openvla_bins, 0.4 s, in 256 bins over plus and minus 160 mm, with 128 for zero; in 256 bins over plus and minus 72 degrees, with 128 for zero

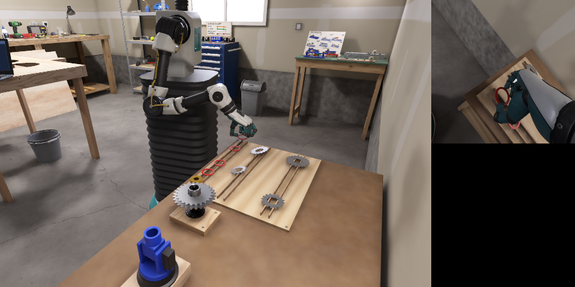R 119 -24 1124, 0 90 44, 99 7 -15, 23, tips 17 20 106, 17 73 108, 6 44 67, -10 40 59, -21 40 54. Base. Camera 1300, 0 -90 -44

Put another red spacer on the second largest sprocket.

128 127 128 128 128 128 22 128 128 128 128 127 127 128 128 126 128 128 127 128 129 126 128 128 128
